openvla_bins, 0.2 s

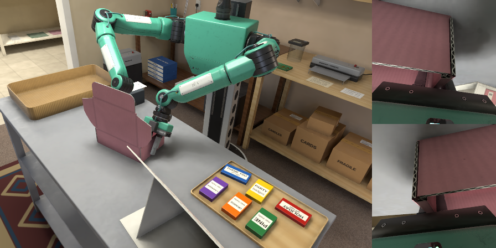R -331 33 1167, -33 94 6, 86 32 -40, 9. L -142 101 1076, -34 94 2, 86 32 -41, 26. Base. Camera 1528, 6 -84 -55

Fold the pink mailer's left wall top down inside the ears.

128 127 128 128 128 128 60 128 117 121 128 128 128 61 128 128 128
